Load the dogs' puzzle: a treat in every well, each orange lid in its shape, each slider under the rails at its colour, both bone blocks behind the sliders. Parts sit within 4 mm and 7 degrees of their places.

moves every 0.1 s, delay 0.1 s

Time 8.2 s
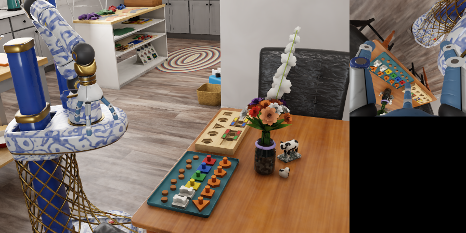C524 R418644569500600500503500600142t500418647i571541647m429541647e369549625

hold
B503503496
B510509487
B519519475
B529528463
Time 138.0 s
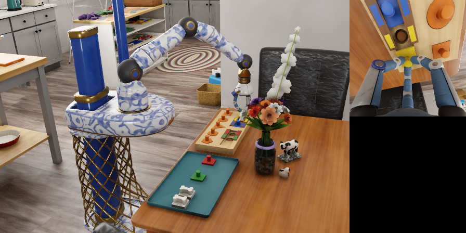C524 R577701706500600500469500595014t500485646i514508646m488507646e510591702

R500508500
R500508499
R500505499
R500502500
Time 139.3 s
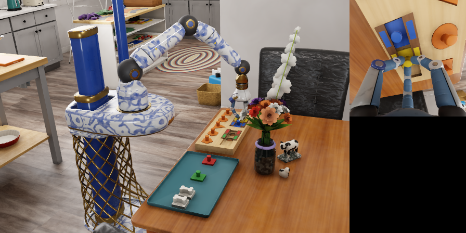C524 R572704695500600500470500595016t500484646i514508646m487507646e510588698

Rt500498500i502501500m498501500
R500500500t500498500i502501500m498501500
Rt500496500i504502500m495503500
Rt500496500
hold
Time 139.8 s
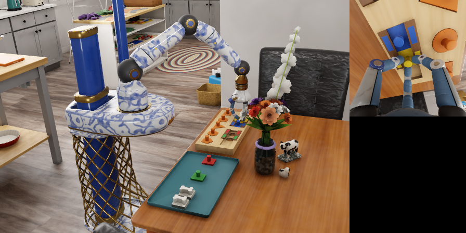C524 R572704694500600500469500595023t500481646i517510646m484509646e510588698

R500494500
R500485500t500499500m499501500
R498478497500502500500
R495476491500505500500
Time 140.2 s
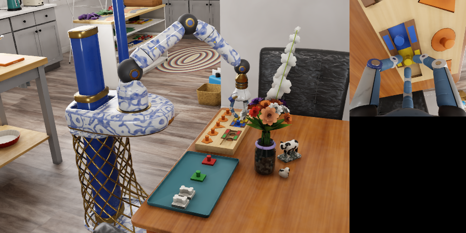C524 R572700694500600500470500595028t500478646i519511646m481511646e508584697

R487480478500507500500
R478488462500507500500e489479486
R471495451500508501500
R468499447500508501500
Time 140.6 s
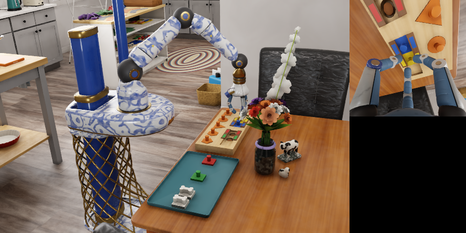C524 R567694685501600500478500597028t500478646i519511646m481511646e505578694

R467500446500509500500
R467500445499509500500e494485475
R467499445499510501500e495488476
R468500446500510501500e495490474
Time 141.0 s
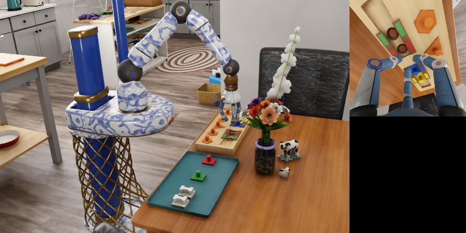C524 R554694663501600500490500600028t500478646i519511646m481511646e502570682

R468500446500509501500e495492471
R467500445499509501500e495493470
R467500445499509500500e496495469
R467502445500509500500e497497468
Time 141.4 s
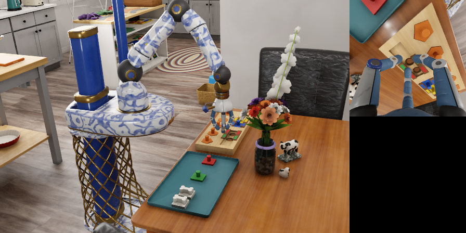C524 R539693637500600500506500600028t500478646i519511646m481511646e500566667

R468505447500508500500
R470509449499507500500
R475513458499506501500
R483515473500504501500
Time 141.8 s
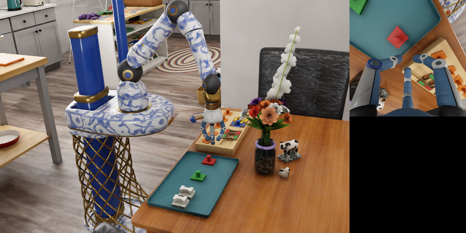C524 R526696615501600500517500599028t500478646i519511646m481511646e500567652

R492513487500503500500
hold
R500501499499500500500
hold
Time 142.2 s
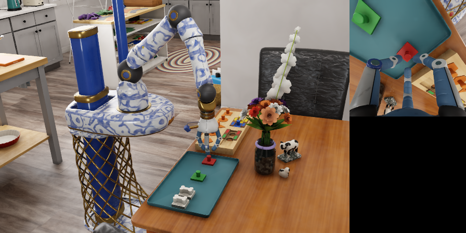C524 R523701610500600501520499598028t500478646i519511646m481511646e501569648

hold
R500509499
R499518499t500502500i499500500m502499500
R500520499t500504500i497498500m504498500
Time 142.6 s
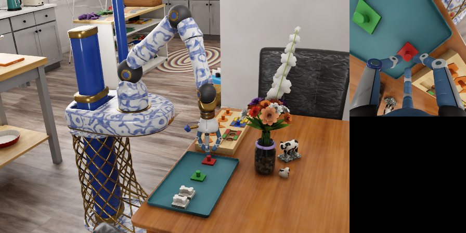C524 R523702609500600500520500598028t500478646i519511646m481511646e502570648

R500515500
R500509501t500504500i497498500m504498500
Rt500504500i497498500m504498500
R500500500i497498500m503498500
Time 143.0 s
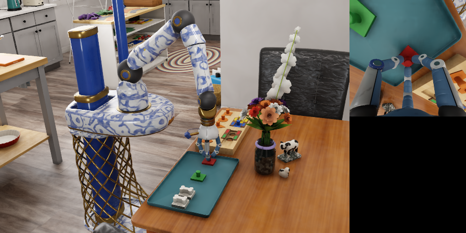C524 R523708609500600500520500598021t500482646i516509646m484509646e504574644

Rt500502499i497499499m504498498
R499498500t500507497i490495495m510494495e501500504
R500492501500502500500t500512494i485492491m516491490
R502485503500506500500
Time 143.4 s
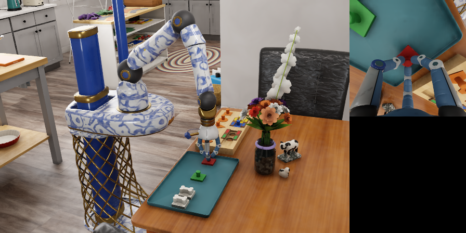C524 R523708609500600500520500598014t500485646i514507645m488507646e504574645

R505482506500514500500i486492492m514492492
R509483510500522500500t500510495
R514485516500529501500
R517488520500533501500i487493493
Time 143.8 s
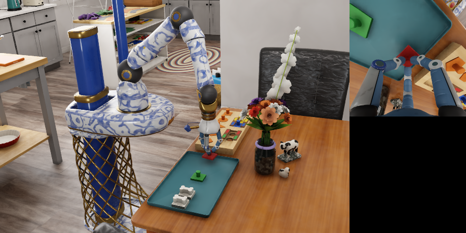C524 R525702612500600500538500593013t500486645i513507645m488507645e503571651

R519492523500535500500e509504534
R519496524500537500500e509507534
R520498525501538500500e509509532
R520500524501538500500e508511530
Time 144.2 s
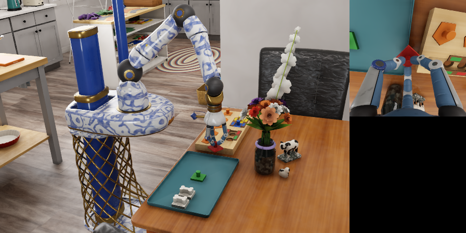C524 R533698622500600499582500558013t500486645i513507645m488507645e507573669

R520500524500538500500e508511530
R519501523500536500500e507512529
R517501521500533500500
R515501518501529500500
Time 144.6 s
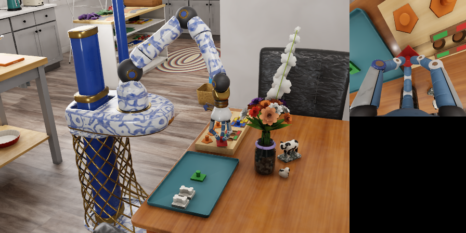C524 R541698632500600500600500509013t500486645i513507645m488507645e509578681

R512502515500522500500
R509502511500514500500
R505502506500507500500
hold
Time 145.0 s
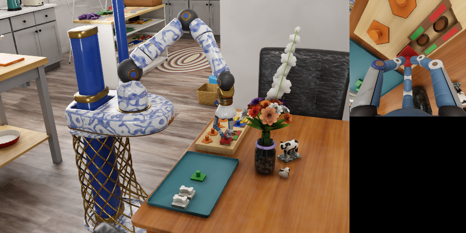C524 R546699638500600500598500482013t500486645i513507645m488507645e510580686

R500500500
hold
hold
R499502499m513492493
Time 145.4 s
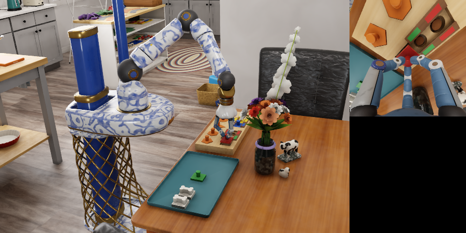C524 R546699638500600500598500480013t500486645i513507645m488507645e510580686

R499504499500499500500
R499506499
R500507500500499500500
R500508500
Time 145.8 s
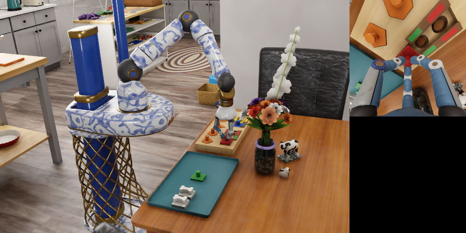C524 R546701638500600500598500481013t500486645i513507645m488507646e511581685

R500508500
R500505500
hold
hold
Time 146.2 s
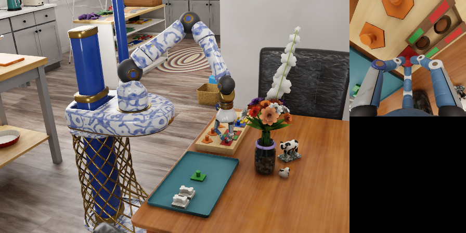C524 R546704638500600500598500482013t500486645i513507645m488507646e512583684

R503500507i488493494m512493493
R508500516t500509495e498503514
R512500527e497505520
R515500533e496505522
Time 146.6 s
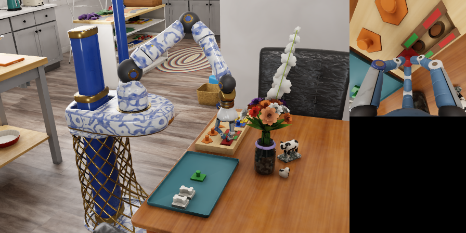C524 R549704644500600500598500481013t500486645i513507645m488507646e511584689

R517500536e496505522
R517500536t500507497i491495495m509494495e496506521
R514499530t500503499i497498499m503498499e496505517
R509500521t500499500i501500500m500501500e497504512
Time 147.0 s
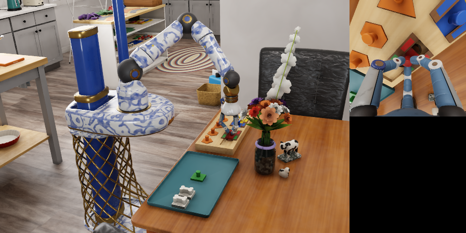C524 R555703658500600499598500482013t500485645i513507645m487507646e509586698

R505500511t500499500i501501500m499501500
Rt500498500i502501500m499501500
Rt500498500i502501500m498501500
Rt500496500i503502500m497501500
Rt500498500
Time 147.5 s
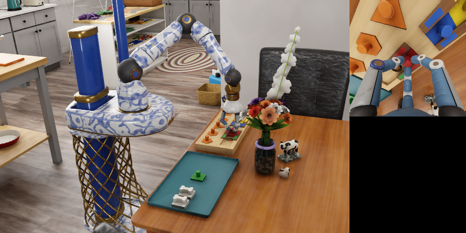C524 R556704661500600500598500482019t500483646i516508646m485509646e509586700

Rt500497500m497502500
R500494500i502502500m497502500
R500484500t500497501i502501501
R496478493i502501501
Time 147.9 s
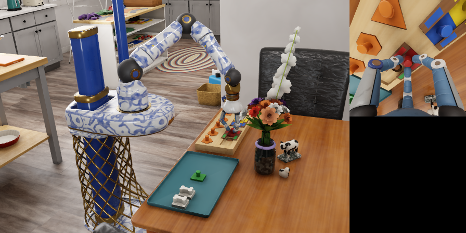C524 R557702661500600500598500481025t500480646i518510646m482510646e507585700

R488478481
R480484466e496484483
R472490452e500486475
R467496445e503489468
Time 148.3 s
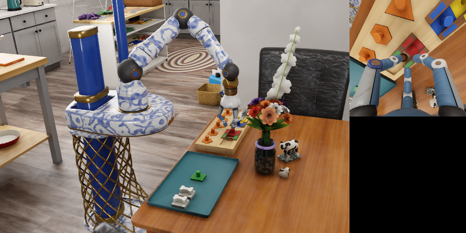C524 R551694651501600500598499482028t500478647i519511647m481511646e505578693

R465499443e504491464
R466500443e504494463
R466500442500501500500e504496461
R466500443e503498460
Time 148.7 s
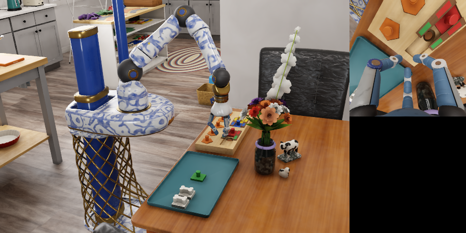C524 R537694627500600500598500481028t500478647i519511647m481511646e507575677

R466499443e502500459
R466500443e502503458
R466502443e501505457
R466505444e501509456
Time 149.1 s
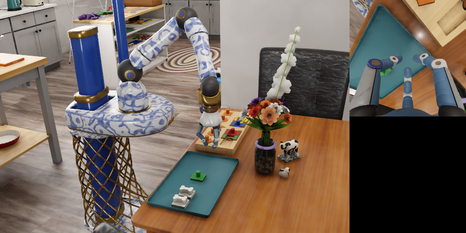C524 R523694603500600501598500481028t500478647i519511647m481511646e509575658

R467508445
R473512455
R482516470499501500500
R491513486
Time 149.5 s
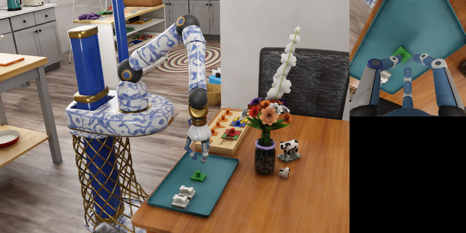C524 R511698583500600501598500481028t500478647i519511647m481511646e509581642

R497507495
hold
hold
hold
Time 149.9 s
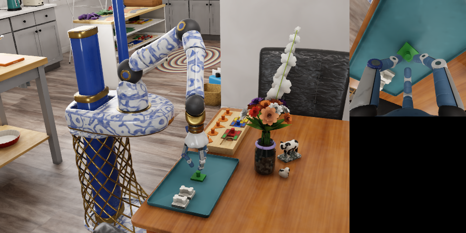C524 R510701580500600500598500480028t500478647i519511647m481511646e509582640

R500508500
R500517500t500503500i497499500m502499500
R500520500t500505500i495498500m504498500
R500517500t500505500
